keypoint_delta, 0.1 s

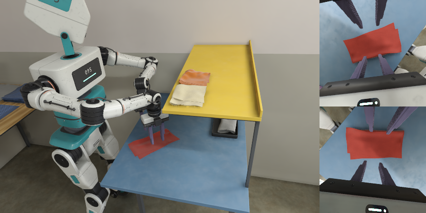R -79 762 921, -1 100 3, 92 0 39, 47. L -123 762 1041, 7 99 -14, -92 1 -39, 44. Base. Camera 841, -4 52 85, 100 9 0

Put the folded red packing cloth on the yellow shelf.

R508506508501500493495500504 L494506498503499494497501506 B500500500
